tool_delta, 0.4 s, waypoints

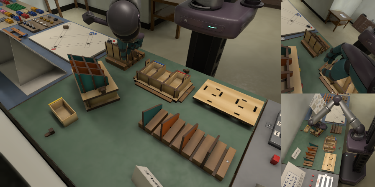R -64 341 568, -15 97 17, 22 -14 97, 19, tips 15 30 125, 23 63 125, 7 64 125, -10 40 66, -22 39 60. Base. Camera 1277, -2 69 72, 100 2 0

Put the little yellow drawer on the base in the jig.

R634406478506499437499t500500500i500501500m500500500r500500500l500500500
